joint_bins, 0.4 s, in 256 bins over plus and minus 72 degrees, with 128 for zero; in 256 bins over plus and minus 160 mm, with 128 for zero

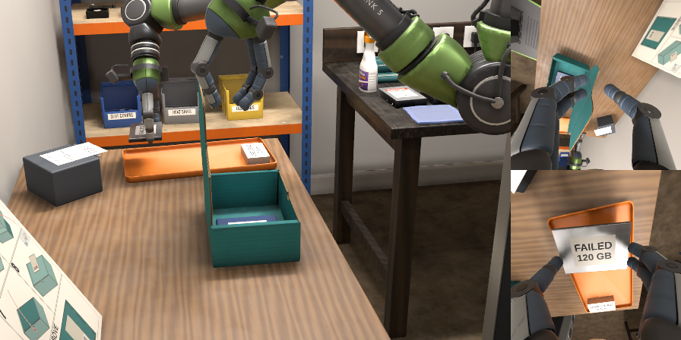R joints 20 38 42 36 -95 66, 636 -353 95, 0 -2 -100, 4 -100 2, 94, tips 0 -58 145, 12 53 147, -12 53 147. L joints -16 0 133 -25 -91 -152, 480 163 309, 14 1 -99, 92 37 13, 24, tips 0 21 146, 12 -20 147, -12 -20 147. Torso joints 770. Base. Camera 513 1135 596, -6 -92 -38, -100 8 -2

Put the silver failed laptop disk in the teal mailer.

128 128 127 128 129 128 159 128 128 128 128 128 128 128 128 128 128 127 127 128 130 129 48 128 128 128 128 128 128 128 128 128 133 128 128 128
